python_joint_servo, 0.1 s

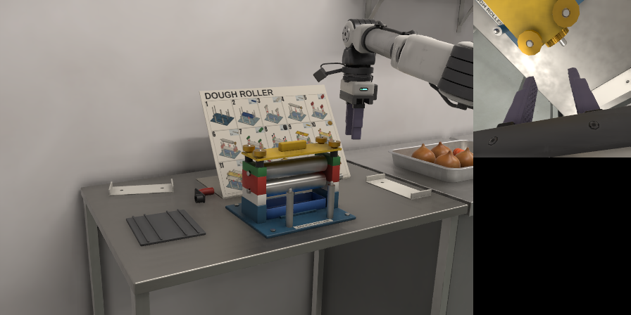R joints -61 97 76 117 -102 -99 97, 664 14 190, 1 0 -100, 42 -91 0, 41. Torso joints 687. Base. Camera 507 1091 400, 38 -89 -25, -92 -39 0
arm.servo_j([-1.061, 1.690, 1.330, 2.035, -1.780, -1.727, 1.701])
arm.gripper.move(0.041)
torso.move(0.687)
base.move(0.000, 0.000, 0.000)

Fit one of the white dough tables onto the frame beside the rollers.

arm.servo_j([-1.042, 1.683, 1.372, 2.190, -1.780, -1.667, 1.423])
